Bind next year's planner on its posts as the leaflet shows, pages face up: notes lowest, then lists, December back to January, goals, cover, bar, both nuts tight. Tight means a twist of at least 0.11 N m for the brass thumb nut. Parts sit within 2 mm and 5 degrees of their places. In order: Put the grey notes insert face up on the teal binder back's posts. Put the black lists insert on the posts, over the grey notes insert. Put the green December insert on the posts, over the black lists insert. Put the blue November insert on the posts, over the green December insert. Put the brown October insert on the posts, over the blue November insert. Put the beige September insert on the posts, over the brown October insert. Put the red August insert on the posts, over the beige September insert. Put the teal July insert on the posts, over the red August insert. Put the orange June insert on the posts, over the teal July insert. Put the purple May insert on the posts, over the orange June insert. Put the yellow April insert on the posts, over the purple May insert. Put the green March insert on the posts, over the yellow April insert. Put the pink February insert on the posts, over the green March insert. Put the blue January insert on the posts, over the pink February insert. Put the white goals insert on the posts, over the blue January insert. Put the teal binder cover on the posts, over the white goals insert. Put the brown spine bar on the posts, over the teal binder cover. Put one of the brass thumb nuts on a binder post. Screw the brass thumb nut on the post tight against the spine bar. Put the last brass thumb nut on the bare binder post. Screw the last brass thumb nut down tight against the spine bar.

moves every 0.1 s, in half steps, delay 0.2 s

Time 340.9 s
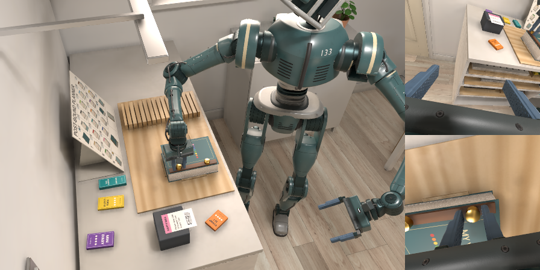C546 R488782474500600500406500466031e483721549 L613765401411546493488492599110e701715464

R501500498502436501500e487478495
R501500498502408501500
R498500499500396500500
R500500500500392500500
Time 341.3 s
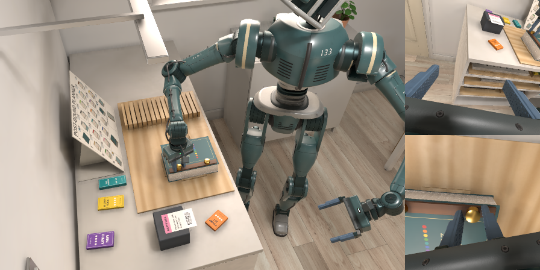C546 R488782474500600500428500431031e480717548 L613765401411546493488492599110e701715464

R500498500502392501500
R500500500503392499500
R500500500501394498500
R500500500501392498500
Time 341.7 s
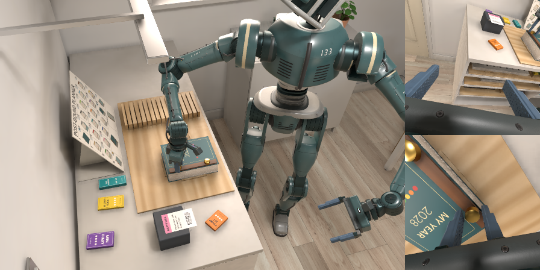C546 R488782474499600500498500400031e478712547 L613765401411546493488492599110e701715464

R500498500500392500500
R500500500502392501500
R500500500502392501500
R500500500502392501500
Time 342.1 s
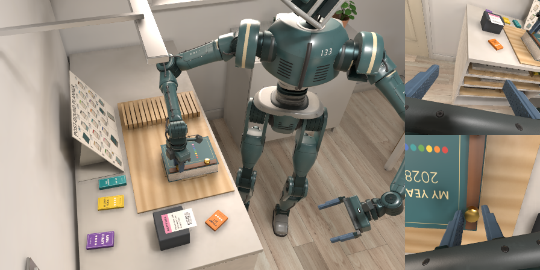C546 R488782474500600500576500435031e476709546 L613765401411546493488492599110e701715464

R500500500500394500500
R500500500500394500500
R500500500502392501500
R500500500503392499500
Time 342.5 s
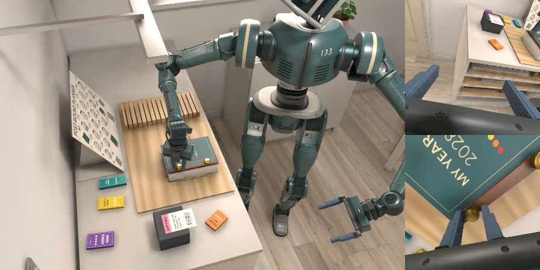C546 R488782474500600500600500497031e475706546 L613765401411546493488492599110e701715464

R500500500503392499500
R498500499500392500500
R500500500500392500500
R500500500500392500500
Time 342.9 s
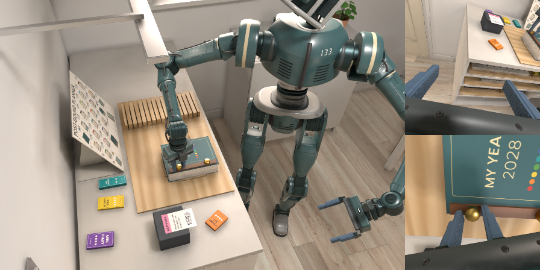C546 R488782474500600500573500568031e475705545 L613765401411546493488492599110e701715464

R500500500502392501500
R502500501502394501500
R500500500500394500500
R500500500500392500500
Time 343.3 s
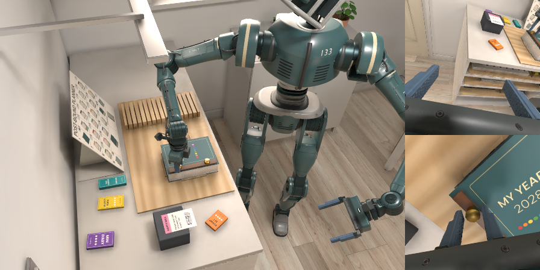C546 R488782474500600500504500600031e474703544 L613765401411546493488492599110e701715464

R500500500502392501500
R500500500502392501500
R500500500500392500500
R498500499500392500500
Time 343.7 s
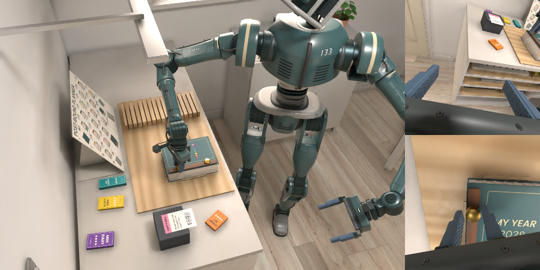C546 R488782474500600500432500573031e474702544 L613765401411546493488492599110e701715464

R500500500502392501500
R500500500502400501500
R500500500501436498500
hold
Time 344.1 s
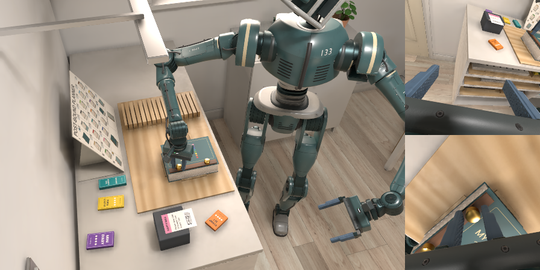C546 R488782474499600500400499506031e474701543 L613765401411546493488492599110e701715464

R500500500500496500500
R500500500500500500484
hold
hold
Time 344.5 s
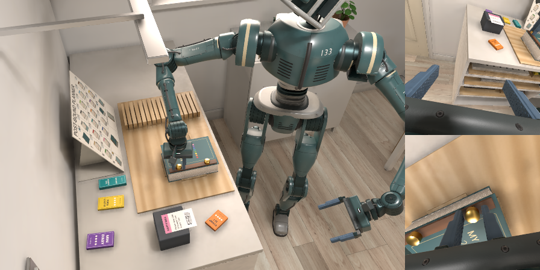C546 R488782474500600500400500495029e473701543 L613765401411546493488492599110e701715464

hold
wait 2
R500500500500544500490
R500500500499590502500
R500500500499610502500
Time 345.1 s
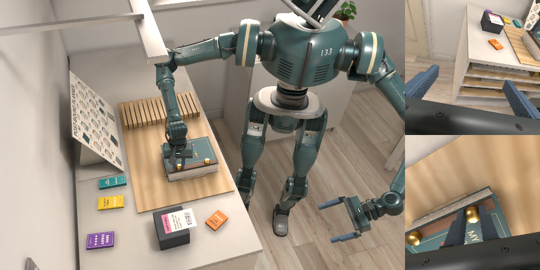C546 R488782474500600500400500498023e474701543 L613765401411546493488492599110e701715464

R502500501498610499500
R502500501498610499500
R502500501500608500500
R502500501500608500500
